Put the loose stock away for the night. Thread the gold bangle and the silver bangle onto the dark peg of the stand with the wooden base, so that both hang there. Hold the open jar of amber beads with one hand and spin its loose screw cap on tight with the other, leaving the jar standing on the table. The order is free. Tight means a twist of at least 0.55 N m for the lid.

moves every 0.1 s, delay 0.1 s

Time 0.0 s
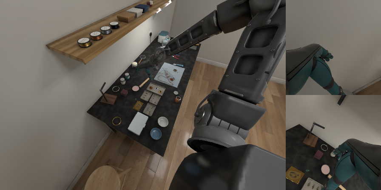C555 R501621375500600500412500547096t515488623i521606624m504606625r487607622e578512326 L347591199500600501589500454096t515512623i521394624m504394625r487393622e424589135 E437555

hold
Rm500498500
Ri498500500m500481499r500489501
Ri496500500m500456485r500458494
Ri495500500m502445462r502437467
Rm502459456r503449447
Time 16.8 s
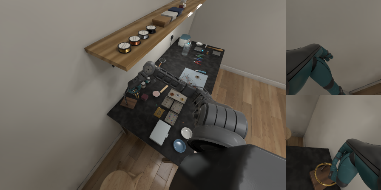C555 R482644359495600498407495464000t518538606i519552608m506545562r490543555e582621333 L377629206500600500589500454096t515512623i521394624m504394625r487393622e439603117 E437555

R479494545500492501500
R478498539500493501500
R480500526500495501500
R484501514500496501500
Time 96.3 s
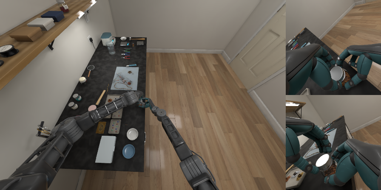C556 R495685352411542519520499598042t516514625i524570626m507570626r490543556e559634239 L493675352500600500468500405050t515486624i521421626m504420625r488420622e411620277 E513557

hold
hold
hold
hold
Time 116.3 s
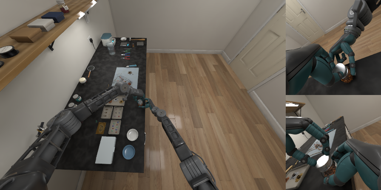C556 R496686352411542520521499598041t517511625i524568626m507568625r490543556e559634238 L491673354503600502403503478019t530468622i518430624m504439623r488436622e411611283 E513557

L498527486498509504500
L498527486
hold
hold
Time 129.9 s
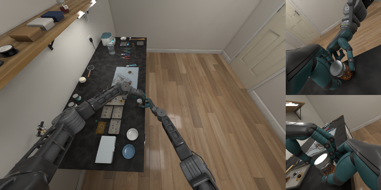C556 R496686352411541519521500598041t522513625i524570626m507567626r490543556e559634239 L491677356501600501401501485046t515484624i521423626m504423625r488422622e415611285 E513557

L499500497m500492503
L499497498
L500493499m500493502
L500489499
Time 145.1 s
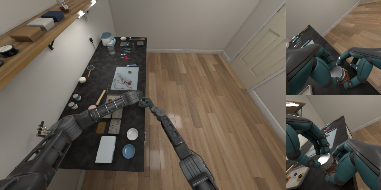C556 R495685352411542519521499598042t515519624i524575625m506575625r490543555e558633240 L492674352501600500475500403030t515474624i521429625m504429625r488433621e410617279 E513557

Lt501496499i500504500m500502500r500501500
Lt501494499i500504500
L500502499t501494499i500504499m500502500
Lt500495499i500504499
Lt501494498i500504499m500502499
Lt501493498i500505499m500503499
Lt501492498
L500504499500503500500t501490498i499506499
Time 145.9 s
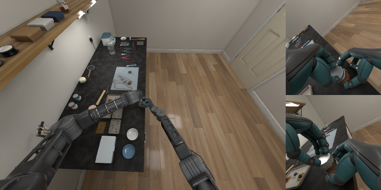C556 R495685352411542519521499598042t515519624i524575625m506575625r490543555e558633240 L492674353501600500475500403025t515471623i521432625m504430625r488434621e410617279 E513557

L499505498500506500500i499507499m500504499
L498507498500508500500t501488497
L498508497500508500500t501487496i500508498
L498510497499508500500
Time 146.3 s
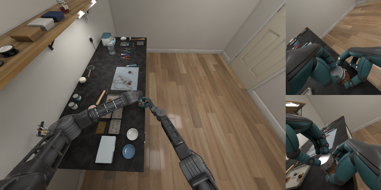C556 R495685352411542519521499598042t516519624i524575625m506575625r490543555e558633240 L492674353501600501467501406025t517471623i520432625m503431625r488434621e408617279 E513557

L498511497499508501500t500485495i500509497m501505498
L498513496500508501500t499484495i500510497
L498514495500508501500t498482494i500511497
L498515494499508501500
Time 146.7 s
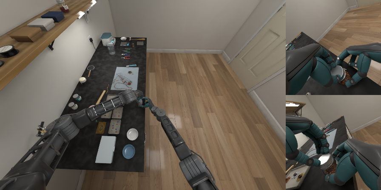C556 R495685352411542520521499598042t516518624i524575625m506575625r490543555e558633240 L492674353501600501458501409025t520471623i520431625m504431625r488434621e407615279 E513557

L498517494499508501500t498481494i500513497m501506498
L498518494499509501500t497480493
L498520493499509501500t497479493i500514496
L498521492499509501500t496478492i501515496
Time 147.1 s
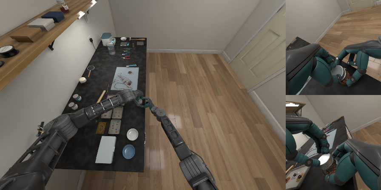C556 R495686352411542520521499598042t516518624i524574625m506575625r490543555e558633239 L491674353502600501448502415025t522470623i520430625m504431625r488434621e406614279 E513557

L497522492499508501500t496477492m500507498
Lt496476492i501516496
L498523491499503502500t495475491i501517496
hold
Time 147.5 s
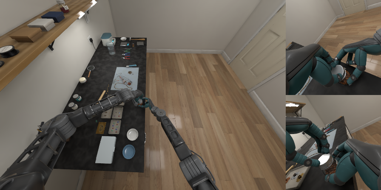C556 R495686352411542520521499598042t516518624i524574625m506574625r490543555e558634239 L491674353503600501442503418024t524470623i520430625m503431625r488434621e405613279 E513557

Lt495473490i501518495m501508498
Lt495472489i501519494m501508497
L498523491498505502500
L498524491498508502500t496470488i501520494m501509497
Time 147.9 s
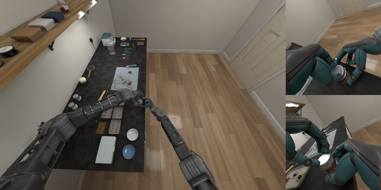C556 R495686352411542520521499598042t516518624i524574625m506574625r490543555e558634239 L491674353503600501440502420024t524470623i520430625m503432625r488434621e404613279 E513557

L498524490498510502500
L498525489499510502500
L499526489499510502500
L499526488498510503500
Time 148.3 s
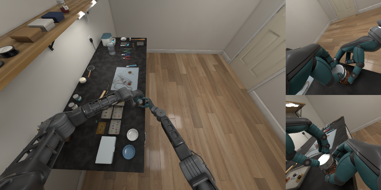C556 R495686353411542520522498598041t516517624i524574625m506574624r490543555e559634239 L491674353503600502431503427023t527469622i520430625m503432625r488434621e404612280 E513557

Rm500484495 L499527487498510503500
L499527487498510502500
L499527486
L499527486498504503500
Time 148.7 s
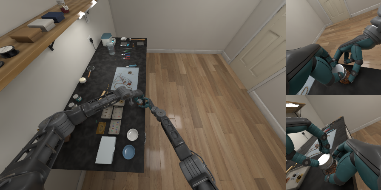C556 R495686353411542520522498598042t516517625i524573625m506573624r490543555e559634239 L491674354503600502425504434022t529468622i519429625m503433625r488434621e404611280 E513557

hold
hold
L500528486497507503500
L500528485497511503500
L500529484498513503500
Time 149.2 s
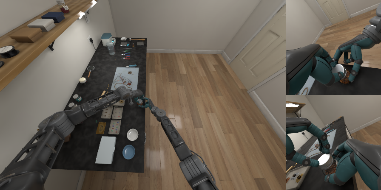C556 R495686353411542520522498598041t517517625i524573625m506573624r490543555e559634239 L491674354503600502422503437022t530468622i519429625m503433625r488434621e404610281 E513557

Rt500540486i497482496m500485496 L500529483498512503500
L501529483497509503500
L501529483
hold
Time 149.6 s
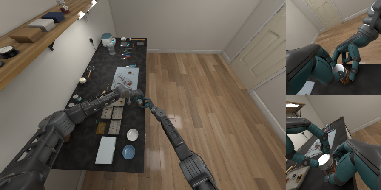C556 R495686353411542521522498598042t516517625i523573625m507573624r490543555e559634239 L491674354504600502416504446021t532467622i518429625m503433625r488434621e404610281 E513557

hold
L501530482497507504500
L501530482497510504500
L500530482497509503500e505504500
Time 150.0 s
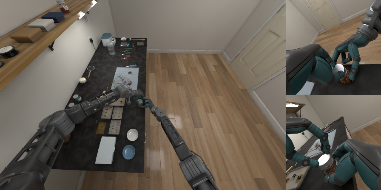C556 R495686353411542521522498598042t516516625i523573625m506573624r490543555e559634239 L491674354503600502414504448021t532467622i517429625m503433625r488434621e405610281 E513557

L500531481
Ri499483496m500486497
hold
L501530481497502504500
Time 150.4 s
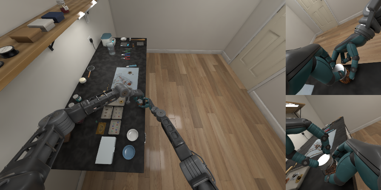C556 R495685353411542521522498597042t516516625i524573625m507573624r490543555e559634239 L491674354504600502413505451021t533467622i517429625m503433625r488434621e404609282 E513557

L501530482497496504500
L500529482497489503500
L500527483497484503500
L501526485497482503500
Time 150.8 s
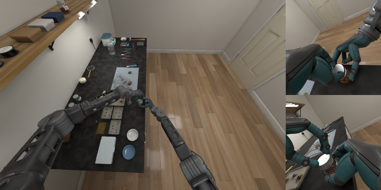C556 R495685353411542521522499598042t516517625i524573625m507573624r490543555e559634239 L491673353503600502422504438023t529467622i519428625m503431625r488434621e403609281 E513557

Rt499541485 L502523488497482503500
L501519490498482502500
L502515492498481502500
L502511494498481502500
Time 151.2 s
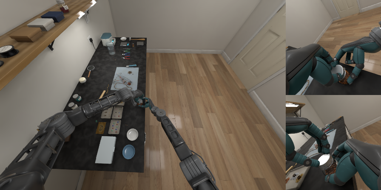C556 R495685353411542520522499598042t515518624i524574625m507574625r490543555e559634239 L492673353502600501442502419024t522469623i521429625m504430625r488434621e405612280 E513557

L502507496499481501500
L502503498499482501500
L501502499499488501500
Rt501538487i497480495m499482495 L501502499500495501500t502470486
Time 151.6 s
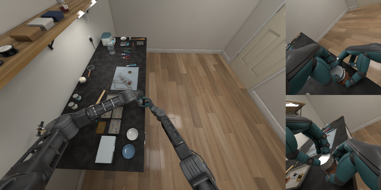C556 R495685352411542520521499598042t515519624i525575626m507575625r490543555e559633240 L492673353501600500462500407024t516469623i522431625m504430625r488434621e408615279 E513557

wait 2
Lt503471487
R499502498 L500501499t502480492i499513496m500506497r500497501
L500500499t500500499i499500500m500498499r500492501
R499502498 L500499499t500514501i499492501m500493500r500488500
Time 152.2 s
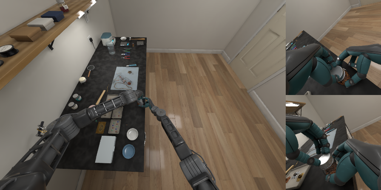C556 R495685352411542519521499598042t515519624i524575625m507575625r490543555e559633240 L492673352501600500463501407024t516469623i522431625m504429625r488432622e408616279 E513557

L499494500t500517501i499490500m500492500
R499502498 L499489500i500491500
L500485500t500506500i500497500e497492504
L500485499
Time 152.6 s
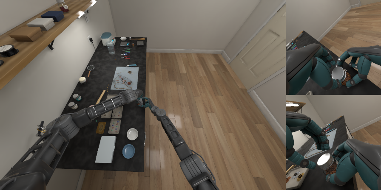C556 R495685352411542519521499598042t514519624i524575626m507575626r490543555e559633240 L492670352501600500463501407049t515485624i521421625m504422625r488422621e407614280 E513557

L500490500t500499500
hold
Rt503538487i497479495
hold
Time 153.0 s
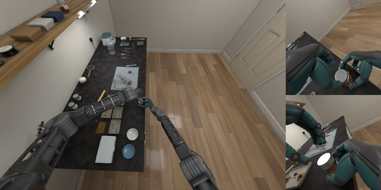C556 R495685352411542519521499598042t514519624i524575626m507575626r490543555e559633240 L492667352501600500463500407048t515485624i521422626m504421625r488421621e407613281 E513557

R500500499
hold
hold
hold
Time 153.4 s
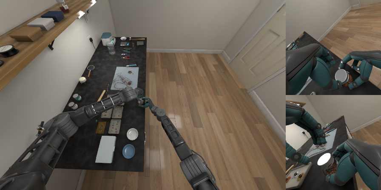C556 R495685352411542519521499598042t514519624i524575626m507576626r490543555e559633240 L492667352501600500463500407048t515485624i521422626m504421625r488421621e407613281 E513557

R499502500t503533490i498482496m500484495 L499492498
R500502499t501514498i499492499m500493499 L498483496
R500502499t500499500i500501500m500501500 L497476496
Rt499498500i500503500m500503500 L498476495
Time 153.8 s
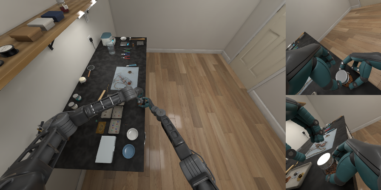C556 R495685352411542519521499598043t515518624i524576626m507576626r490543555e559633240 L492662351501600500463501407048t515485624i521422626m504421625r488421621e405611281 E513557

Rt499496500i500505500m500505500 L498475495
Rt499486499i499513499m500514499r500499504 L498475496
Rt500486499i499516499m500514499r500499505 L498478497
R500499500t501491500i500508500m500508500r500499505 L499484497
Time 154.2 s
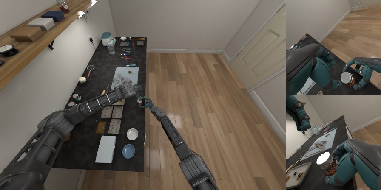C557 R495686352411542519521499598062t514509624i524585625m507586625r490542557e559633240 L491651350501600500463501407048t515485624i521422626m504421625r488421621e403608282 E513557

R502499500i500501500m500501500r500499506 L499491498
R504498499t501501501r500499505
R509495498r500499504
R515493497t500501500i500499500
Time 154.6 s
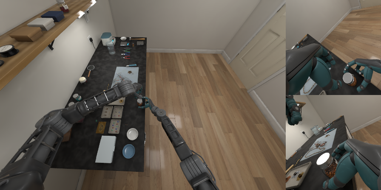C556 R496685352411542519521499598072t515504624i523590625m507590625r490541564e561634239 L491648349501600500463500407048t515485624i521422626m504421625r488421621e403607282 E513557

R522487495
R526481494r500500501
R528476493
R526474494
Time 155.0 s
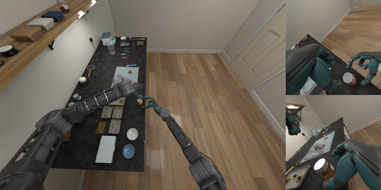C556 R505679350411542520521499598071t515504624i523589625m507590625r490540566e577632236 L491648349501600500463500407048t515485624i521422626m504421625r488421621e403607282 E513557

R520479495
R513485496e523490499
R506492497e513494500
Re504498500
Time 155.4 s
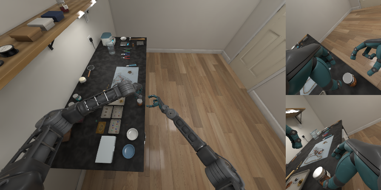C556 R513671348411542519521499598071t515504624i523589625m507590625r490540566e588628236 L491648349501600500463500407048t515485624i521422626m504421625r488421621e403608282 E513557

hold
hold
hold
hold
